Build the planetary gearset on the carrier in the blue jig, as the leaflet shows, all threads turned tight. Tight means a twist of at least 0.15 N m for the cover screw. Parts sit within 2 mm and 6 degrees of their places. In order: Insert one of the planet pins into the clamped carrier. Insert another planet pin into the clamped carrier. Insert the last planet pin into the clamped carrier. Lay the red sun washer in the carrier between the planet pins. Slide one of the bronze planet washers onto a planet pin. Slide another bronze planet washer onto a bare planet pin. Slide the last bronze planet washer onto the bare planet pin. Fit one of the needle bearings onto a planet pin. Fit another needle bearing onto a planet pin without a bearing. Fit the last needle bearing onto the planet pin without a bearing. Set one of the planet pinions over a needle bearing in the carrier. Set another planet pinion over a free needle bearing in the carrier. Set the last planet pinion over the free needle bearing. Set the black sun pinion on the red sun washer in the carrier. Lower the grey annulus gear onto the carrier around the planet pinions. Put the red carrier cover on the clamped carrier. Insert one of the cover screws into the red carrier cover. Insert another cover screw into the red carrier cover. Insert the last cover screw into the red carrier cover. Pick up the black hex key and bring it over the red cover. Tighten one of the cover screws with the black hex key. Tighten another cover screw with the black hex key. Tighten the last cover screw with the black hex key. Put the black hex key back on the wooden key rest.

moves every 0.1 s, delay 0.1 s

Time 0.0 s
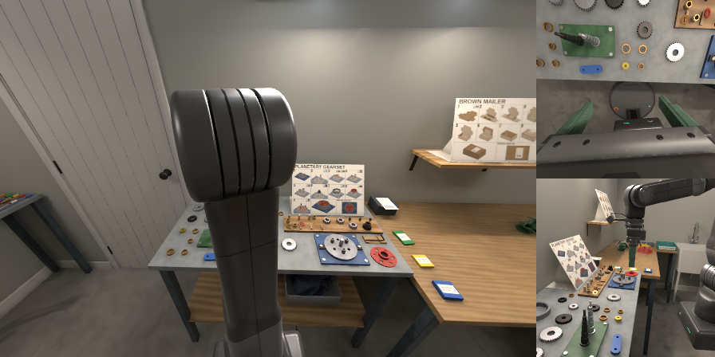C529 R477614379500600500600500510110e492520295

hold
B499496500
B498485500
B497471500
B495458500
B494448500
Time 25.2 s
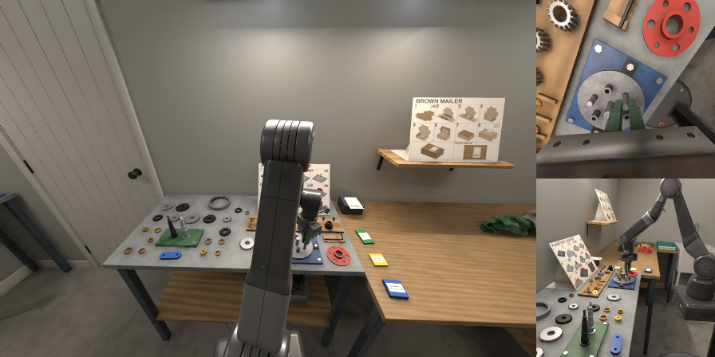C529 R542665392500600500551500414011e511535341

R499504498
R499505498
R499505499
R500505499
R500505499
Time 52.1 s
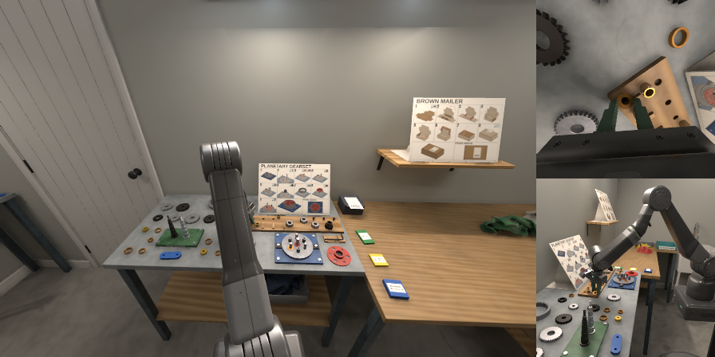C529 R478676428524597509548480586027e470553359

R504469497500501501500
R516467490500501503500
R529474484501501505500
R537484479501501507500
R541493476501502507500
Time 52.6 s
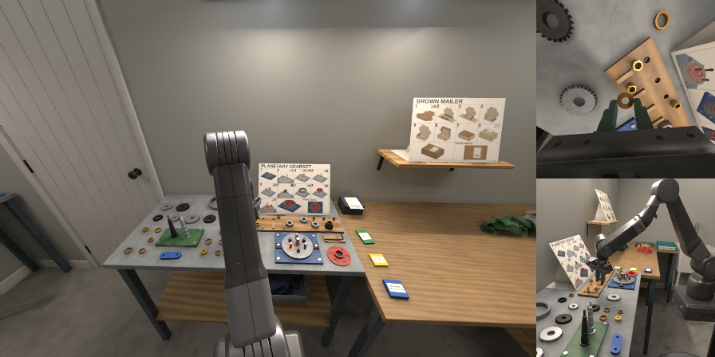C529 R487662423519598509550482585027e477544351

R542497476501502507500
R542496476501501507500
R542496475501502508500
R542497475500502508500
R542497475500501507500
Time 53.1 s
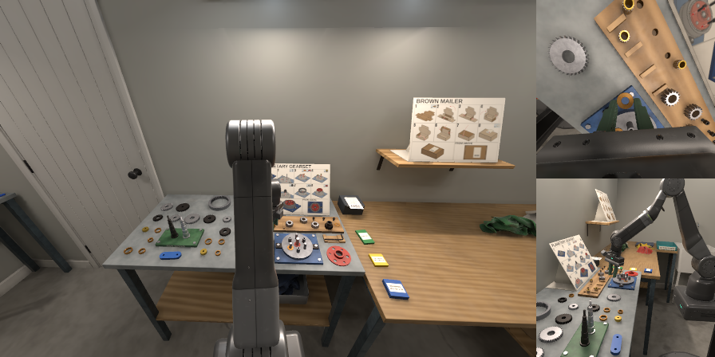C529 R512661409503599511555490583027e495535342

R541496475501501507500
R541496475501502507500
R541496475500502507500
R541498476500502508500
R538500478500501507500
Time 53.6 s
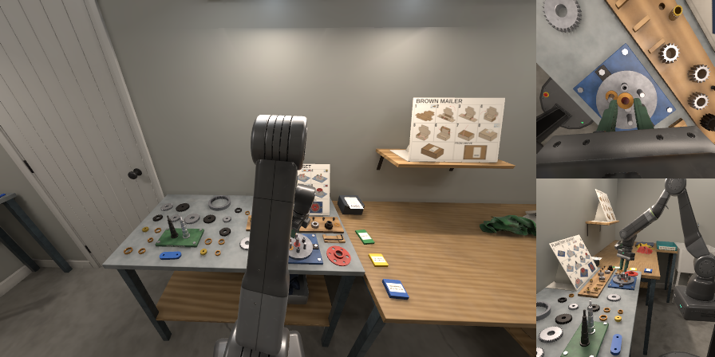C529 R535659396489599512559497581027e510532335

R528509483500501505500
R516516489500501503500
R507513495
R501506498
R499502499
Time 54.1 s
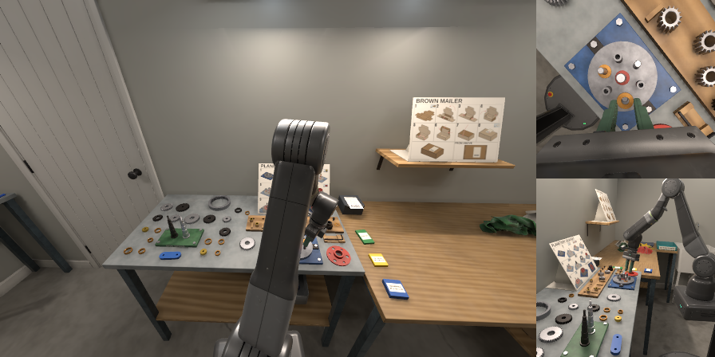C529 R544665391483598512560501580027e517535337

R499501499
hold
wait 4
R498499499
hold
hold
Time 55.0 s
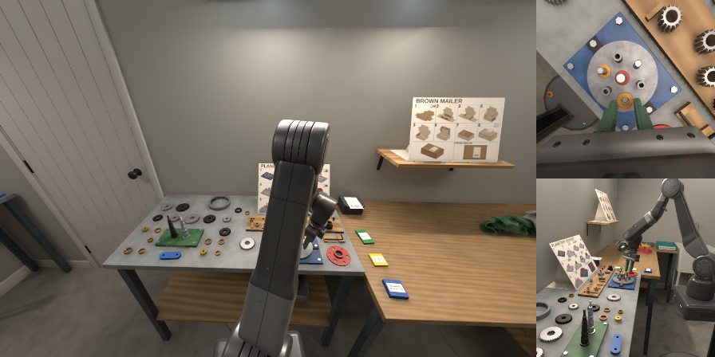C529 R543665391483598512560500580027e517535338

hold
R499500499
R499502499
R500503499
R500504499
R499505499
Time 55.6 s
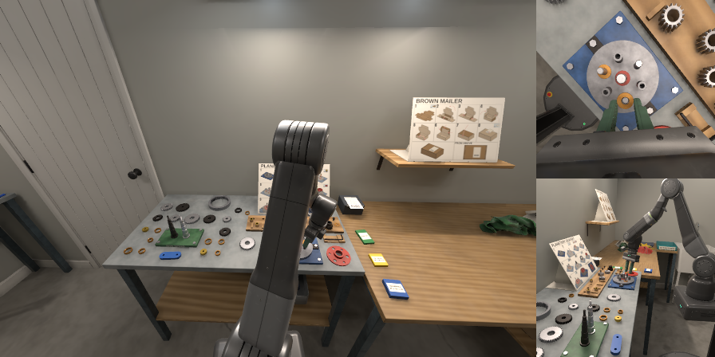C529 R543666391483598512560500580027e517535338

R499505499
R499505499
R500505499
R500505499
R499505499
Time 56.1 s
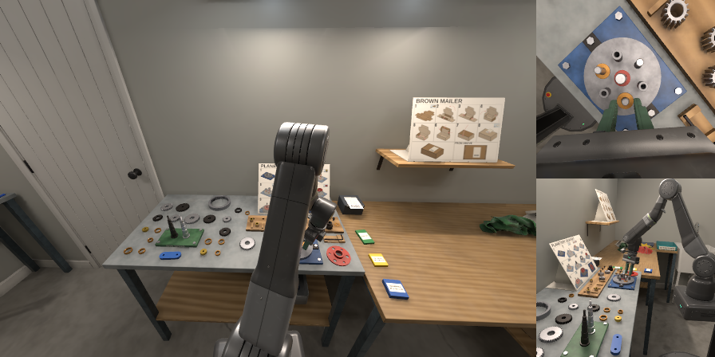C529 R543670391483598512560500580027e518537340

R499505499
R499505499
R500505499
R500504499
R499504499
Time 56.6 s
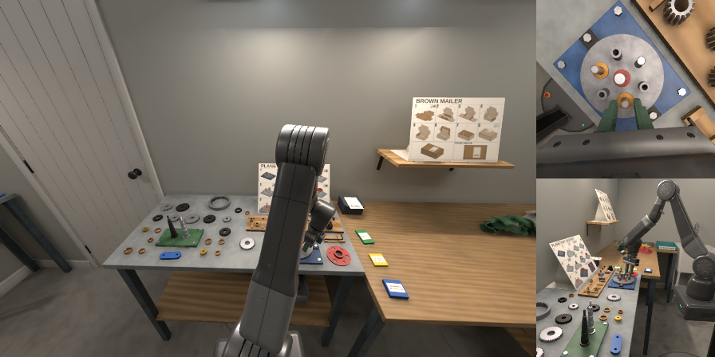C529 R543673391483598512560500580027e519538343

R499505499
R499505499501500500510
R499503499501500500506
hold
hold
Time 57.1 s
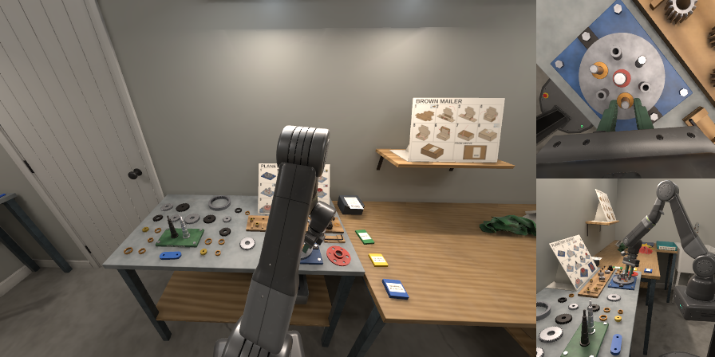C529 R543674391483598513560500580029e520539344

hold
hold
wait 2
R499486498
R500470500
R510462508499500498500
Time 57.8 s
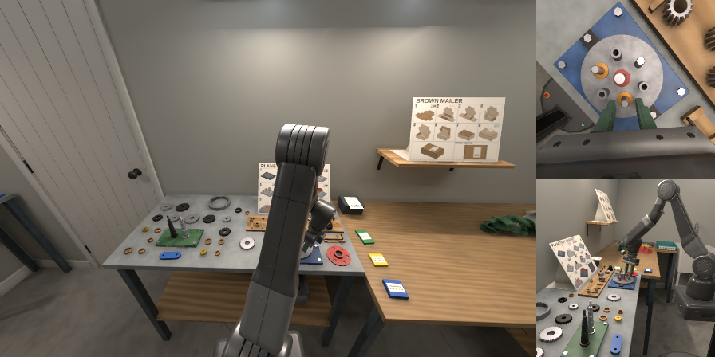C529 R543670391483598513560500580033e519538342

R522467517498499497516
R533480525498499497500
R540493530497499496500
R542499533497498496500
R542499533497498496500
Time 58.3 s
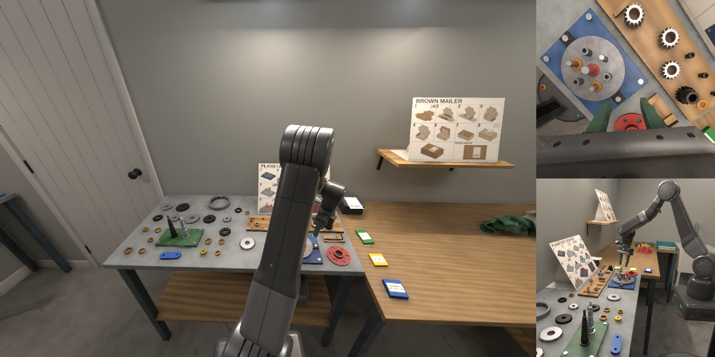C529 R559659403489599508558500581049e521538342

R542498532498499495500
R541498532498499495500
R541498531497498495500
R540499531497498495500
R533502526498499496500
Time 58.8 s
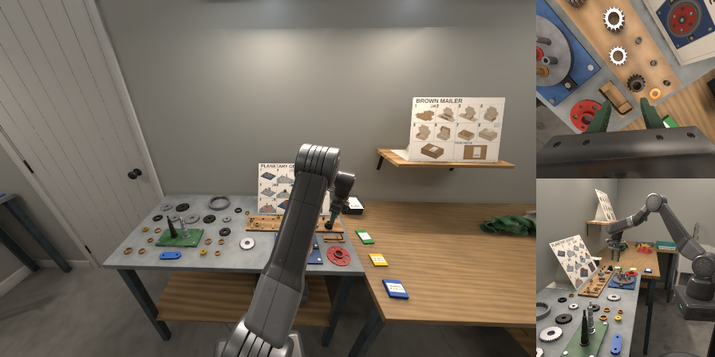C529 R585658423497600501555500583049e534557358

R525504519499500497500
R513504509
R503504502
hold
R499500499
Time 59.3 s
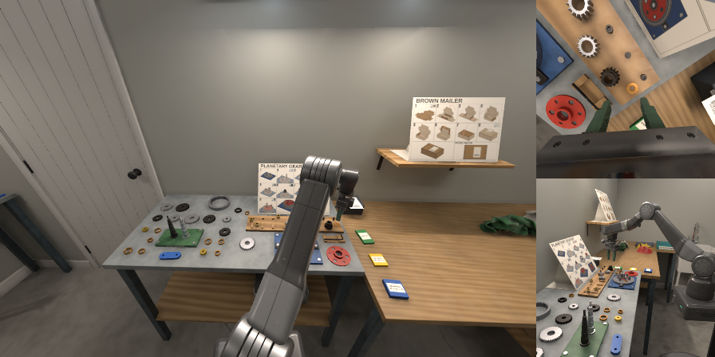C529 R592661429500600500555500583049e537565363

hold
hold
R501510507500500500494
R503522513
R503530510
R501529503
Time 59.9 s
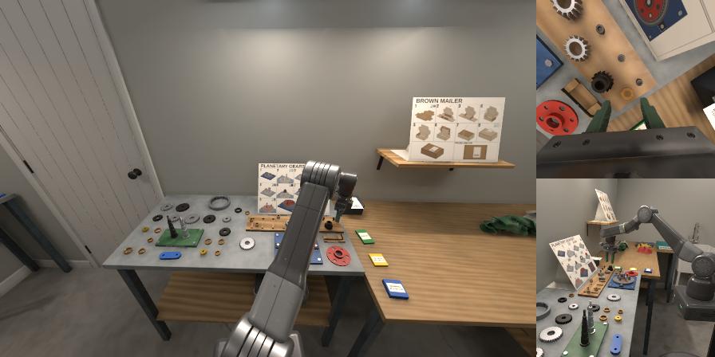C529 R593669433500600500555500583043e539572367

R499524499
R499517499
R499509499
hold
hold
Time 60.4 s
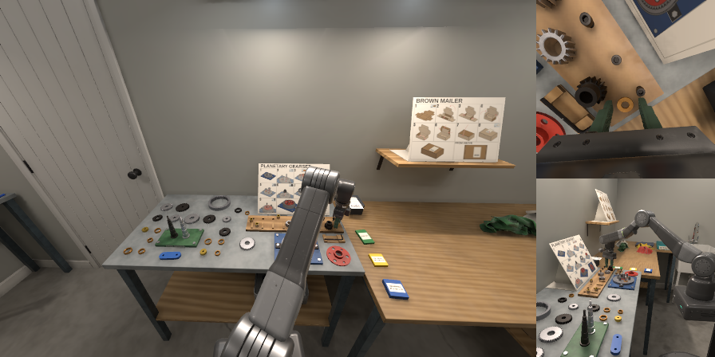C529 R593677433500600500555500583043e540576369

hold
R499499499500500500475
hold
hold
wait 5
R499484498
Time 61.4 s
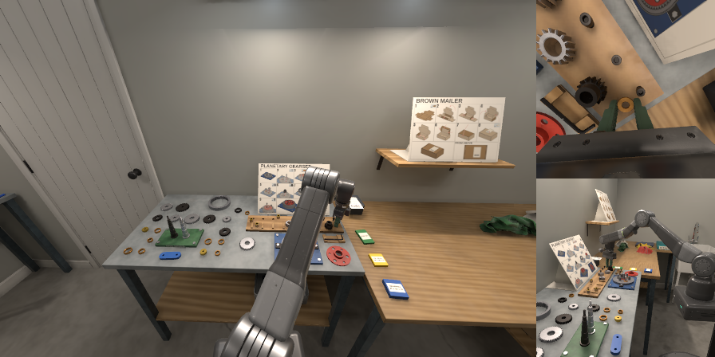C529 R593677433500600500555500583027e540576369

R496469497
R484466492500503499500
R470473486500506500500
R461481482500508500500
R457490480500510500500
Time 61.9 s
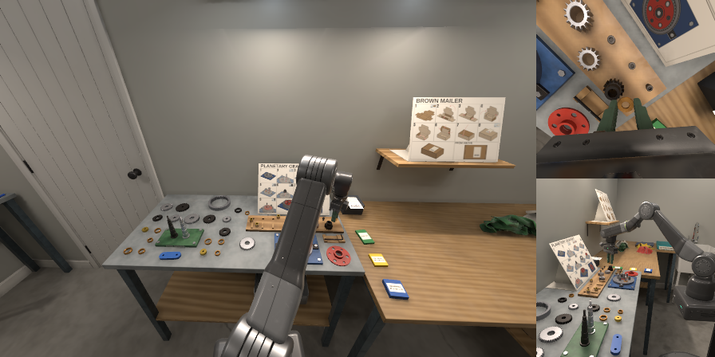C529 R582663428500600500562500579027e532561362

R455494479500510500500
R455494479500510500500
R455494479500510500500
R455494479500509501500
R455494479500509501500
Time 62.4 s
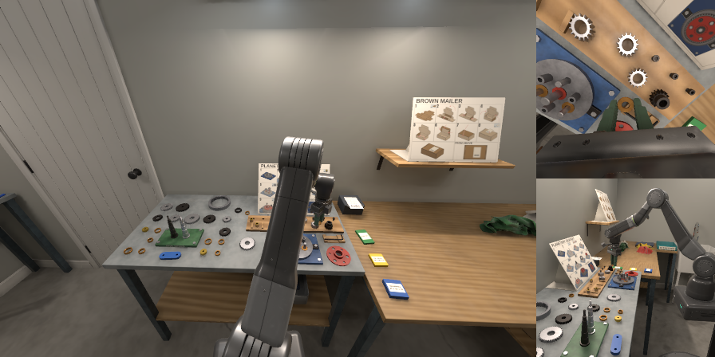C529 R560661418501600501574499567027e521548355

R455494479499510500500
R455495480499510500500
R458498481500509500500
R470508486500506501500
R483516491500503501500
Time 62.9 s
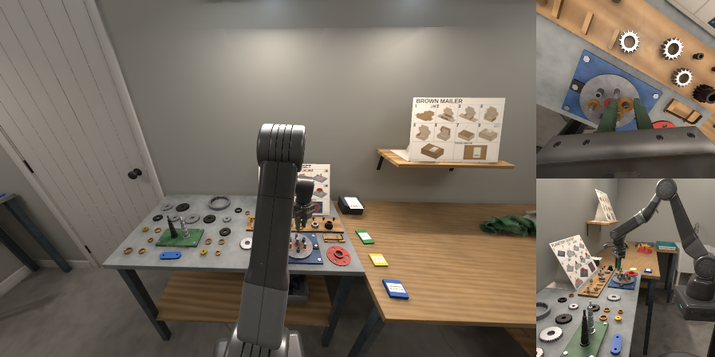C529 R537660407501600500585499553027e508538346

R493514496
R498507499
R500503499
hold
hold
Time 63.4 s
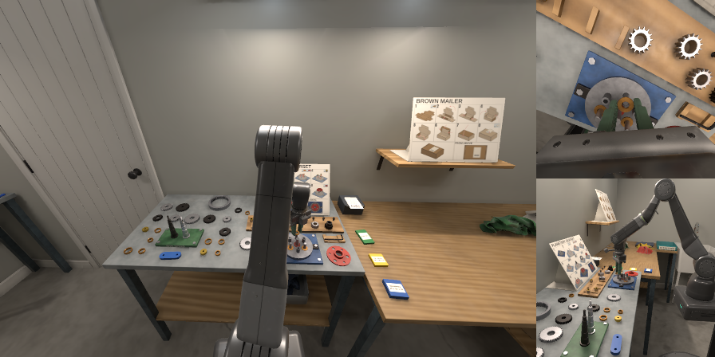C529 R534665406500600500586500552027e507539348

hold
R500501499500501500500
R500502499
R500503499
R500504499
R500505499
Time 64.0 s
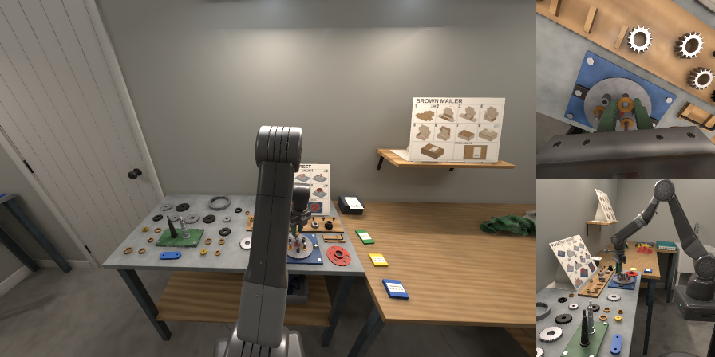C529 R535666406500600500586500551027e507540348

R499505499
R499505499
R499505499
R500505499
R500505499
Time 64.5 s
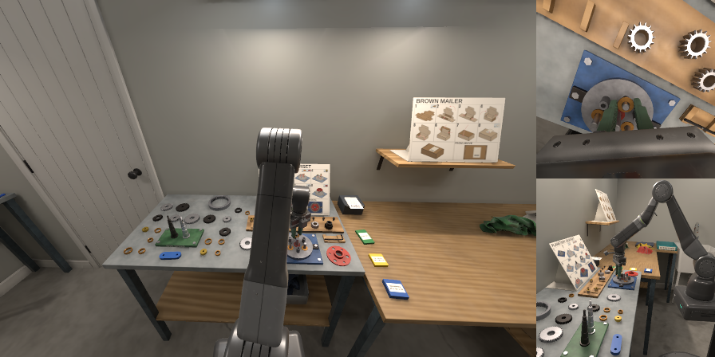C529 R535670406500600500586500551027e508542351

R500505499
R499504500
R499504500
R500505499
R500505499
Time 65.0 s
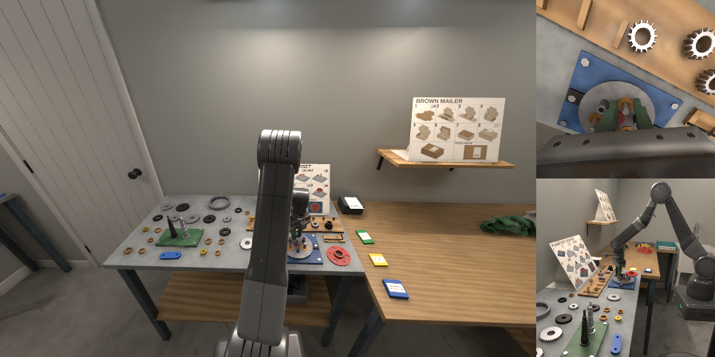C529 R535673406500600500586500551027e508543353

R500505499500500500510
R499503499500500500506
hold
hold
hold
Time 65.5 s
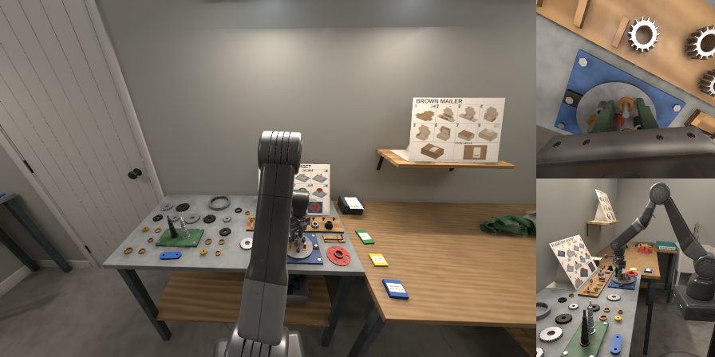C529 R535674406500600500586500551033e508544354

hold
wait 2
R500484499
R499468501
R495461508
R490466518500500500503
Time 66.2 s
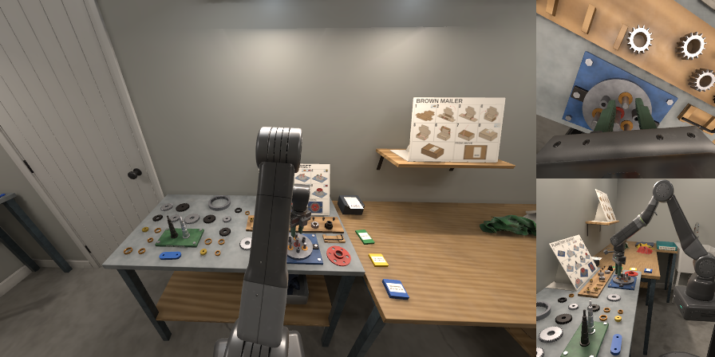C529 R534664408500600500586500551033e506539348

R484484531
R479502541
R477511545
R477511545
R478510544
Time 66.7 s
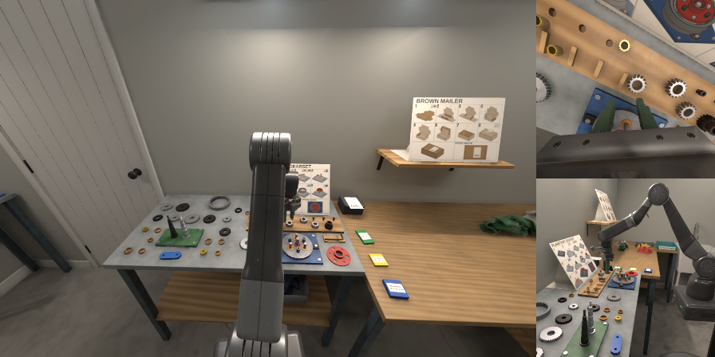C529 R523663429500600499586500551036e501548359

R479511542
R482513534
R488513524
R494510512
R498506502
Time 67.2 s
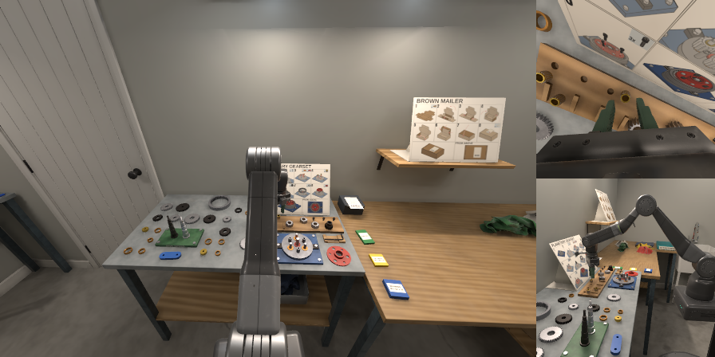C529 R515669445500600499586500551036e498559369

hold
R500500499
hold
R500500499
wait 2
R500504499
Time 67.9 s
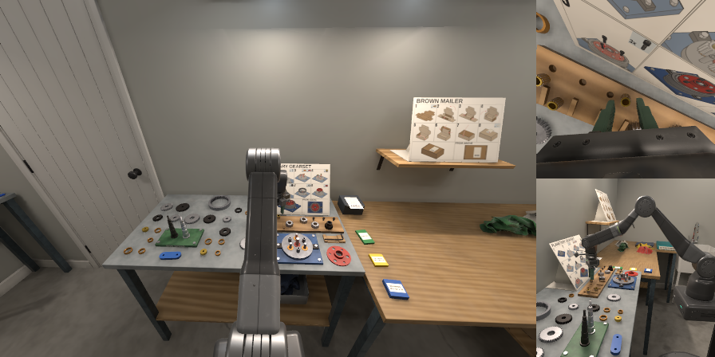C529 R515671446500600500586500551036e497560370

R500509498
R500510498
R500507499
hold
hold
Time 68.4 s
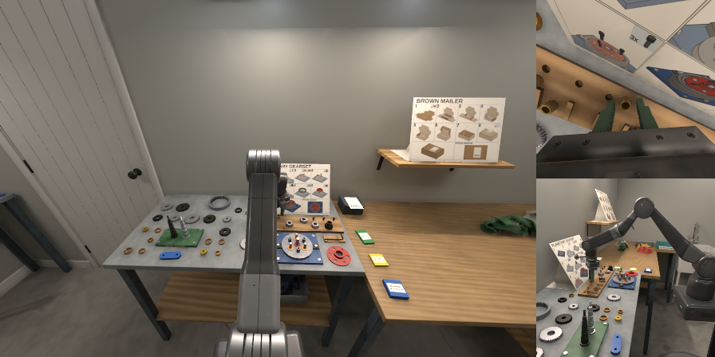C529 R515675445500600500586500551036e497562372

R500499499500500500475
hold
hold
hold
hold
hold
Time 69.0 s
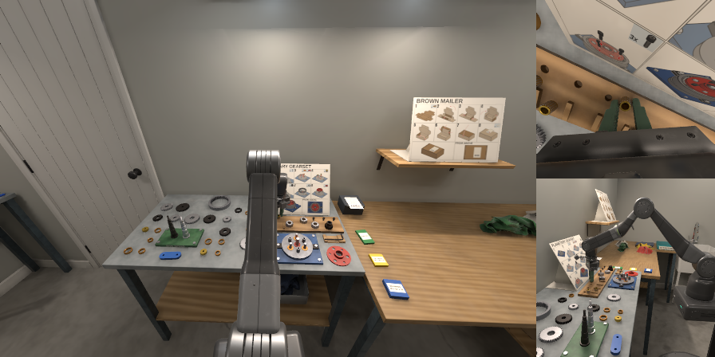C529 R515675445500600500586500551019e497562372

hold
hold
R500485497
R502471493
R509469481
R515477468
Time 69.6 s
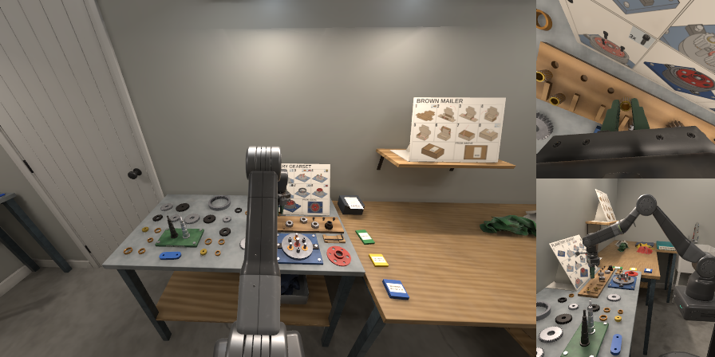C529 R517666442500600500586500551019e498556366

R519483460
R520487458500500500500
R520490457
R520490457
R520491457
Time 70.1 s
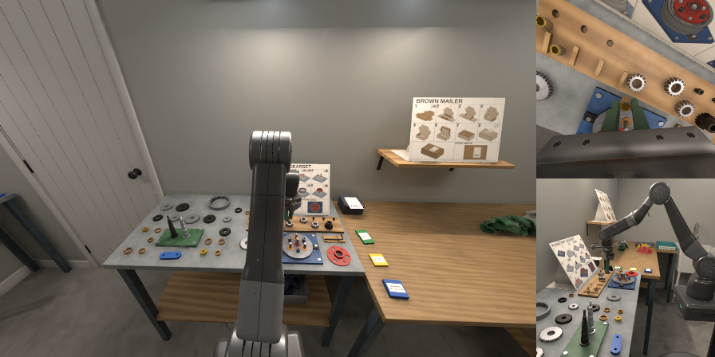C529 R527659422500600500586500551019e502544354

R519494460
R514503470
R508512482
R503513492
R501507497
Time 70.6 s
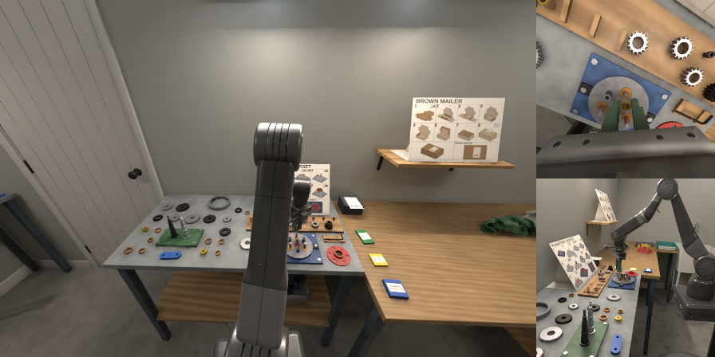C529 R535662406500600500586500551019e507538346

R500502499
R499500499
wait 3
R500500499
R500502499
R500504499
